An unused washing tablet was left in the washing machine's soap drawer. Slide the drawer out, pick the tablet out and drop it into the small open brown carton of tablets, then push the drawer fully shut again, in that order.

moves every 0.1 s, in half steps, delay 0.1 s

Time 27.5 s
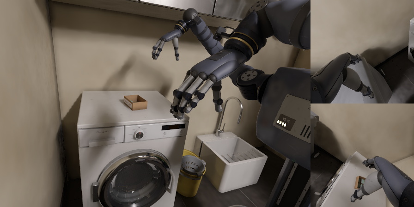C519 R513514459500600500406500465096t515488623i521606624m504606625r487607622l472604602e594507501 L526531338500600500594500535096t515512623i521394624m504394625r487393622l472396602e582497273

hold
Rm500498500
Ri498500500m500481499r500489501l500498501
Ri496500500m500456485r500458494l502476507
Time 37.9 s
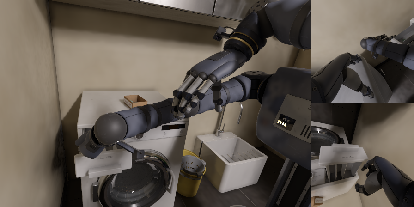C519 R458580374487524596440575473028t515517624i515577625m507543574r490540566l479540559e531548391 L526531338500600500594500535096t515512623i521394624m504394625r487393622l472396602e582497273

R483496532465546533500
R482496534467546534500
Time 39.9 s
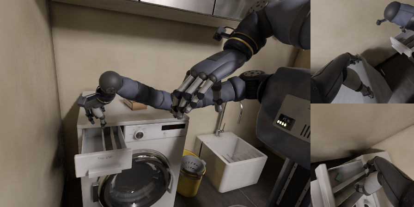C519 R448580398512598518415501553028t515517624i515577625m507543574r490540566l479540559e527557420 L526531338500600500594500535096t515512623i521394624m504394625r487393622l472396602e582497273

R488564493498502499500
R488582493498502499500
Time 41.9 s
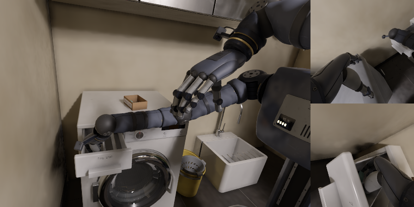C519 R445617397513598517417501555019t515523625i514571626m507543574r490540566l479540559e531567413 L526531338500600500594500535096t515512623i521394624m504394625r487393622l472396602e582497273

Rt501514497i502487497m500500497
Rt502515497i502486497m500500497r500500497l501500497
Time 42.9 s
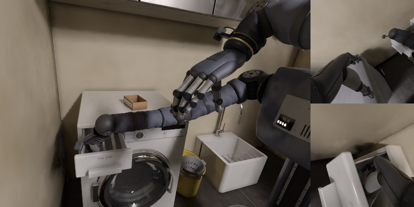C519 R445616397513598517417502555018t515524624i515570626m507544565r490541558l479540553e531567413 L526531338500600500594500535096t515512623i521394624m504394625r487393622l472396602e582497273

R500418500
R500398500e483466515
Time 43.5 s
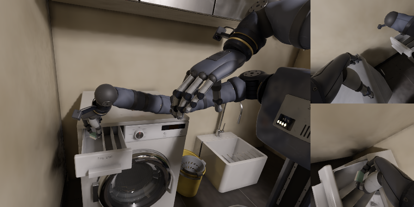C519 R445587397512598517416501555019t515524624i515570626m507545563r490542556l478542551e527558418 L526531338500600500594500535096t515512623i521394624m504394625r487393622l472396602e582497273

R530454598500486504500
R534478615500484506500
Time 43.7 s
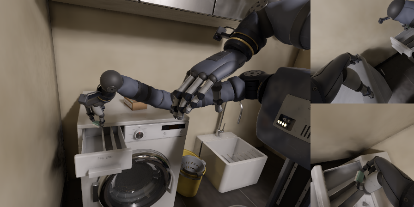C519 R447578404510598518414499552019t515524624i515570626m507545562r490542556l478542551e527558425 L526531338500600500594500535096t515512623i521394624m504394625r487393622l472396602e582497273

R534486619501482507500
R536486620502482505500e544516621
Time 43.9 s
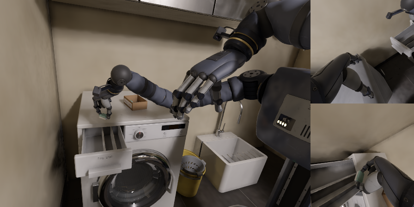C519 R451575416506598518411497546019t515524624i515570626m507545562r490542556l478542551e530562438 L526531338500600500594500535096t515512623i521394624m504394625r487393622l472396602e582497273

R537484618502482505500
R537484618500484506500
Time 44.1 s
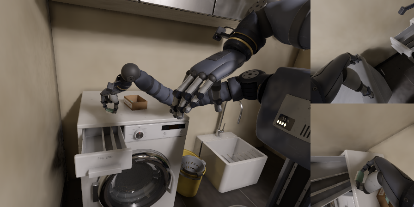C519 R454574426503598519409495542019t515524624i515570626m507545562r490542556l478542551e535564451 L526531338500600500594500535096t515512623i521394624m504394625r487393622l472396602e582497273

R535486617500484506500
R535486617501482507500
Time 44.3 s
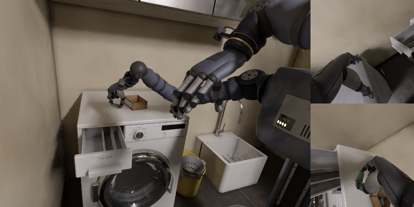C519 R458572442499598520406492534019t515524624i515570626m507545562r490542556l478542551e541565463 L526531338500600500594500535096t515512623i521394624m504394625r487393622l472396602e582497273

R535484617501482507500
R536484615500484506500
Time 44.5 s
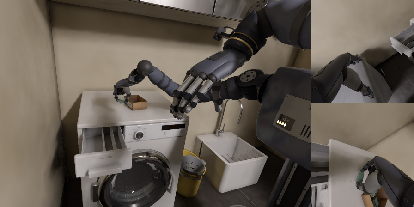C519 R462571454495598520405489528019t515524624i515570626m507545562r490542556l478542551e549563474 L526531338500600500594500535096t515512623i521394624m504394625r487393622l472396602e582497273

R533488610500486506500
R531496605500486504500
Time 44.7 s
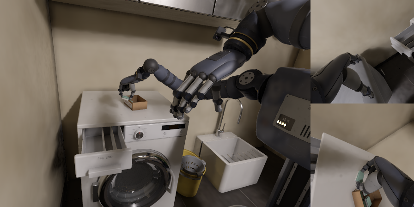C519 R465570464492598520404487523019t515524624i515570626m507545562r490542556l478542551e559560484 L526531338500600500594500535096t515512623i521394624m504394625r487393622l472396602e582497273

R530508602501488503500
R529518595501492503500
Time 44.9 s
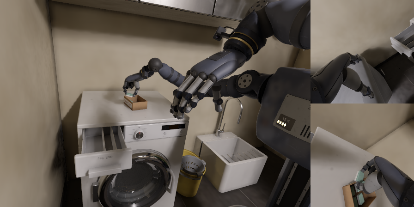C519 R469569478488597519403485517019t515524624i515570626m507545562r490542556l478542551e567557491 L526531338500600500594500535096t515512623i521394624m504394625r487393622l472396602e582497273

R522524575
R514518546
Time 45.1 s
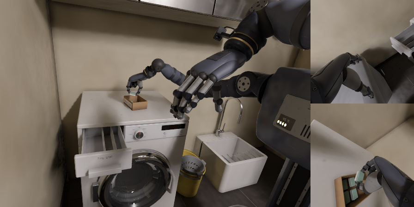C519 R472571488487597519402484513019t515524624i515570626m507545562r490542556l478542551e573560493 L526531338500600500594500535096t515512623i521394624m504394625r487393622l472396602e582497273

R507510520502502501500
Rt502514497r500501500
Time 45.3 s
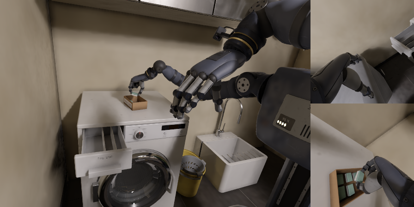C519 R473572493486597519402484513019t515524624i515570626m507545562r490542556l478542551e576563493 L526531338500600500594500535096t515512623i521394624m504394625r487393622l472396602e582497273

hold
hold
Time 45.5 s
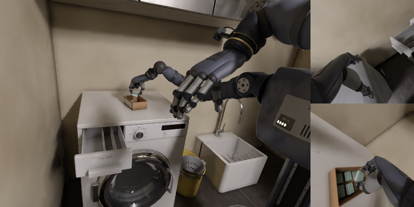C519 R474573495486597519402483513019t515524624i515570626m507545562r490542556l478542551e576564492 L526531338500600500594500535096t515512623i521394624m504394625r487393622l472396602e582497273

R500520500
R499540502
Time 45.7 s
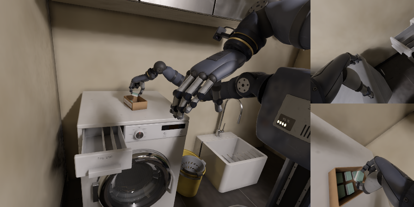C519 R474573495486597519402483514019t516524624i515570626m507545562r490543556l478542551e576564493 L526531338500600500594500535096t515512623i521394624m504394625r487393622l472396602e582497273

R499548502
R499540502t501511498i501489498
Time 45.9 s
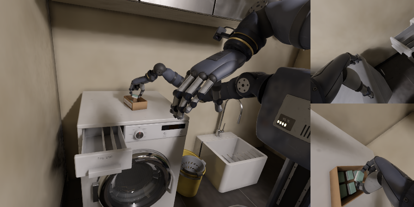C519 R474577495486597519402483514019t516524624i515570626m507545562r490543556l478542551e577566492 L526531338500600500594500535096t515512623i521394624m504394625r487393622l472396602e582497273

R498522499t500504499i500496499
Rt500499500i500501500
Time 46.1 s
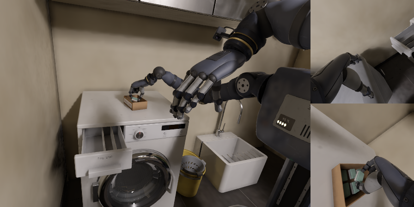C519 R474582495486597519402483514019t516524624i515570626m507545562r490543556l478542551e578568491 L526531338500600500594500535096t515512623i521394624m504394625r487393622l472396602e582497273

R500498500t500498500i500502500
Rt500497500i500503500
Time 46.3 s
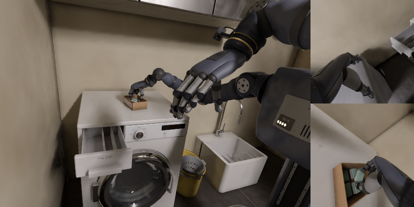C519 R474583495486597519402483514020t516523624i515571626m507545562r490543556l478542551e578568491 L526531338500600500594500535096t515512623i521394624m504394625r487393622l472396602e582497273

Rt500496500i500504500
Rt500496500i500504500m500499505r500499502l501498502
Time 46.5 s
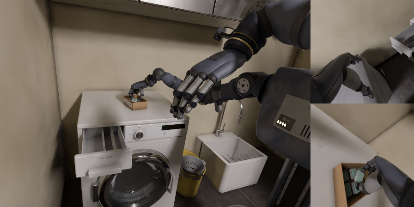C519 R474583495486597519402483514022t516521624i515572626m507545562r490543556l478542551e578568491 L526531338500600500594500535096t515512623i521394624m504394625r487393622l472396602e582497273

Rm500498507r500498506l500499503
Rm500498507r500499504l501498506
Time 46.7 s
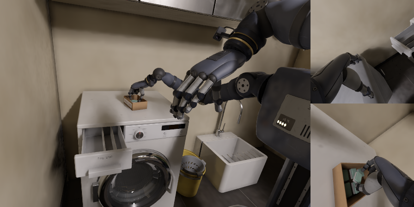C519 R474583495486597519402483514026t516519624i515575626m507545564r490543557l478541551e578568491 L526531338500600500594500535096t515512623i521394624m504394625r487393622l472396602e582497273

Rt499499500m500500506l500499504
Rm500500505r500500502
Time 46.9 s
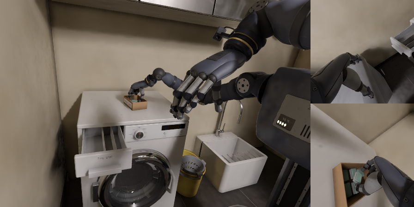C519 R474583495486597519402483514027t516518624i515576626m507543569r490541561l478540554e578568491 L526531338500600500594500535096t515512623i521394624m504394625r487393622l472396602e582497273

Rl500500502
Rr500500502
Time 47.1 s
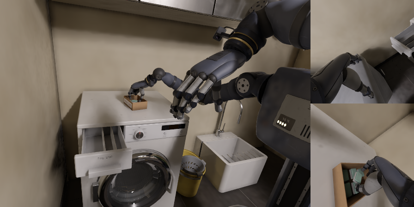C519 R474583495486597519402483514028t515517624i515576626m507543573r490541561l478540557e578568491 L526531338500600500594500535096t515512623i521394624m504394625r487393622l472396602e582497273

Rr500500502
Rr500500502l500500501
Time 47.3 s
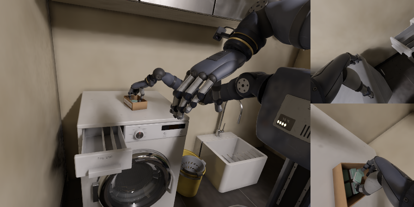C519 R474583495486597519402483514028t515517624i515576626m507543574r490541563l478539558e578568491 L526531338500600500594500535096t515512623i521394624m504394625r487393622l472396602e582497273

R500494500r500500502
R500472500l501500501
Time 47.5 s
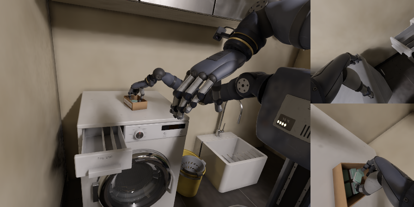C519 R474583495486597519402483514028t515517624i515576626m507543574r490541564l478539558e578568491 L526531338500600500594500535096t515512623i521394624m504394625r487393622l472396602e582497273

R500448494r500499501
R493432469502500501500r500499501
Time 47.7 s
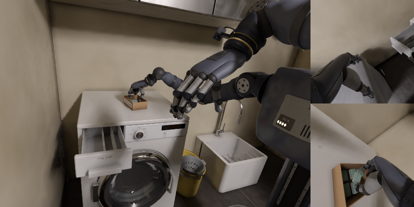C519 R474581495486597520402483514028t515517624i515576626m507543574r490541565l478539559e578567491 L526531338500600500594500535096t515512623i521394624m504394625r487393622l472396602e582497273

R484434438505500504500
R475464406507500505500
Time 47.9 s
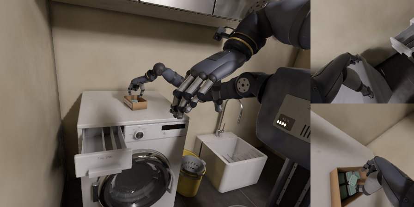C519 R473574492486597520402483514028t515517624i515576626m507543574r490540566l479539559e575564492 L526531338500600500594500535096t515512623i521394624m504394625r487393622l472396602e582497273

R469498382509502506500
R468516375508502507500
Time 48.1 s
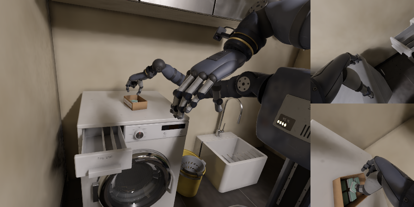C519 R470569483484596522403481513028t515517624i515576626m507543574r490540566l479539559e571559492 L526531338500600500594500535096t515512623i521394624m504394625r487393622l472396602e582497273

R466518374510502508500
R468520371510500508500
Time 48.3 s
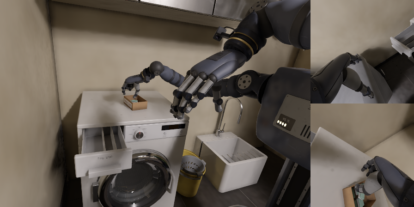C519 R467570470482595526403478514028t515517624i515576626m507543574r490540566l479539559e566558490 L526531338500600500594500535096t515512623i521394624m504394625r487393622l472396602e582497273

R470516370508500507500
R477518368508500507500
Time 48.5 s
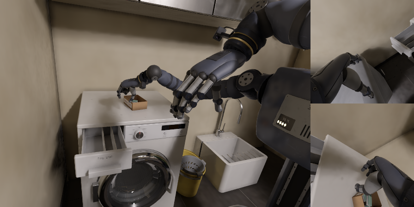C519 R463572457479593530404475513028t515517624i515576626m507543574r490540566l479539559e558563482 L526531338500600500594500535096t515512623i521394624m504394625r487393622l472396602e582497274

R484518369510502508500
R490522369510502508500
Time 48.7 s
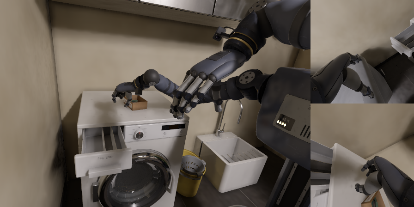C519 R460574443477592532405472513028t515517624i515576626m507543574r490540566l479539559e551568473 L526531338500600500594500535096t515512623i521394624m504394625r487393622l472396602e582497273

R496522369508502507500
R503524368509500506500
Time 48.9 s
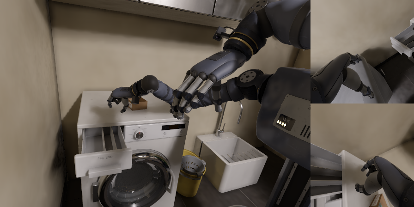C519 R459576429475590536406468513028t515517624i515576626m507543574r490540566l479539559e545572462 L526531338500600500594500535096t515512623i521394624m504394625r487393622l472396602e582497273

R509526370510500506500
R517526371510500506500
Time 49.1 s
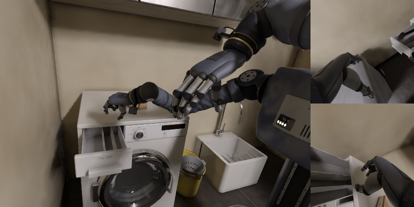C519 R459578415473588539407466512028t515517624i515576626m507543574r490540566l479539559e542575452 L526531338500600500594500535096t515512623i521394624m504394625r487393622l472396602e582497273

R523528371508502507500e485514403
R525530372508502507500e490510401
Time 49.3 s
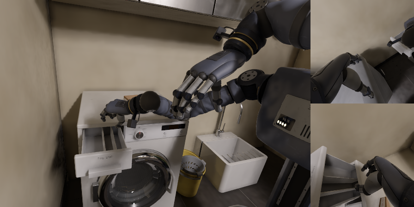C519 R460581401471586542408463511028t515517624i515576626m507543574r490540566l479539559e539577441 L526531338500600500594500535096t515512623i521394624m504394625r487393622l472396602e582497273

R524534376509502506500e497508400
R519550387507500505500e507512406
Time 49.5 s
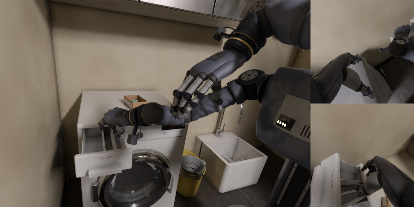C519 R462584387469584545409460510028t515517624i515576626m507543574r490540566l479539559e538578430 L526531338500600500594500535096t515512623i521394624m504394625r487393622l472396602e582497273

R515568403505500504500e515514420
R510586431503500503500
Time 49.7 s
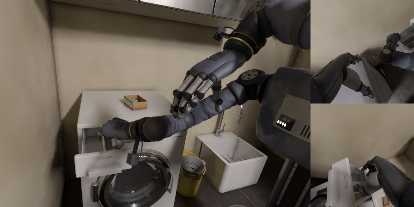C519 R464588375468582548410458510028t515517624i515576626m507543574r490540566l479539559e538579420 L526531338500600500594500535096t515512623i521394624m504394625r487393622l472396602e582497273

R503594454
R500600472
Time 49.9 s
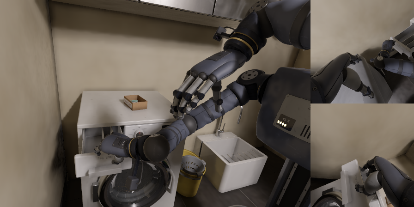C519 R466597367467580549410457509028t515517624i515576626m507543574r490540566l479539559e540581413 L526531338500600500594500535096t515512623i521394624m504394625r487393622l472396602e582497273

R498596484
R491574507
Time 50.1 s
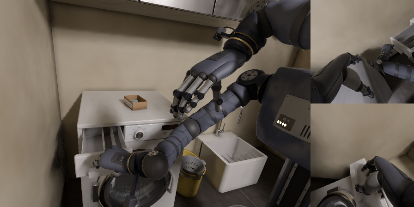C519 R465608364467580549410457509028t515517624i515576626m507543574r490540566l479539559e543583409 L526531338500600500594500535096t515512623i521394624m504394625r487393622l472396602e582497273

R484546530
R480520546
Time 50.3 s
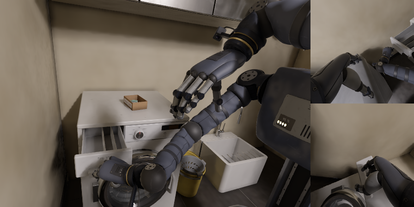C519 R465616363467580549410457509028t515517624i515576626m507543574r490540566l479539559e545585408 L526531338500600500594500535096t515512623i521394624m504394625r487393622l472396602e582497273

R480506556500500500500e492500546
R474500571e489498560
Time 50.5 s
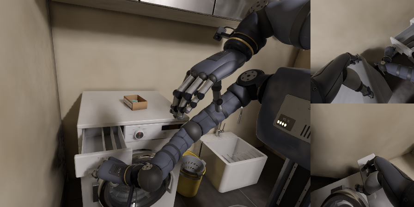C519 R463619368466580549410457509027t515517624i515576626m507543574r490540566l479539559e545586411 L526531338500600500594500535096t515512623i521394624m504394625r487393622l472396602e582497273

R468498586
R465498594i499502500
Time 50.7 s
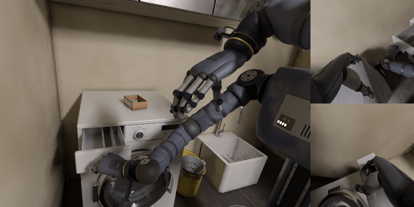C519 R460619375466580549410457509027t515517624i515575626m507543574r490540566l479539559e544585417 L526531338500600500594500535096t515512623i521394624m504394625r487393622l472396602e582497273

R465498594
R466500592
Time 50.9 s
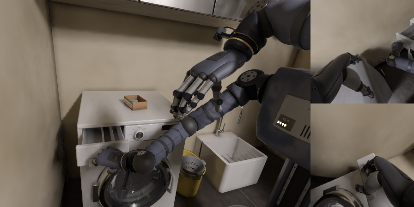C519 R456619385466580549410457509027t515517624i515575626m507543574r490540566l479539559e544586424 L526531338500600500594500535096t515512623i521394624m504394625r487393622l472396602e582497273

R466500590i499503500
R470498581i500503500e498486553
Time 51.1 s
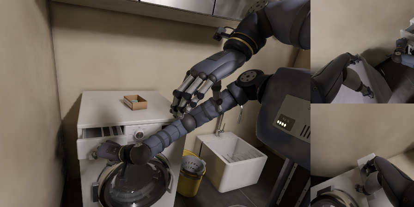C519 R453619395466580549410457509027t515517624i515576625m507543574r490540566l479539559e544585431 L526531338500600500594500535096t515512623i521394624m504394625r487393622l472396602e582497273

R474498569e497484544
R481500548
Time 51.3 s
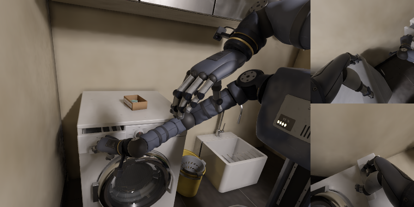C519 R449619403467580549410457509028t515517624i515576625m507543574r490540566l479539559e544584437 L526531338500600500594500535096t515512623i521394624m504394625r487393622l472396602e582497273

R488500530
R492500520
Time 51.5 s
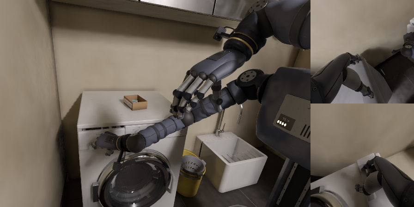C519 R448619408466580549410457509028t515517624i515577625m507543574r490540566l479539559e544582440 L526531338500600500594500535096t515512623i521394624m504394625r487393622l472396602e582497273

R492500520
R494500519
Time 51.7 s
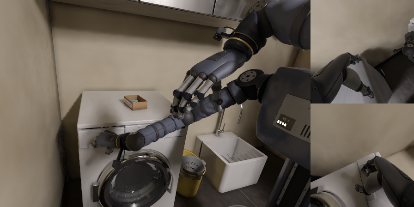C519 R446619411466580549410457509028t515517624i515577625m507543574r490540566l479539559e544582441 L526531338500600500594500535096t515512623i521394624m504394625r487393622l472396602e582497273

R495500517
R496500511i500500499
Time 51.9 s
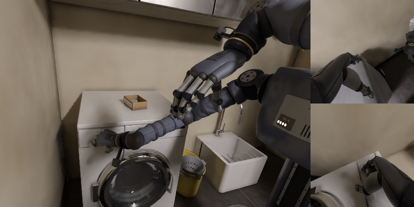C519 R446619414467580549410457509028t515517624i515578625m507543574r490540566l479539559e544582442 L526531338500600500594500535096t515512623i521394624m504394625r487393622l472396602e582497273

Ri499500500
hold
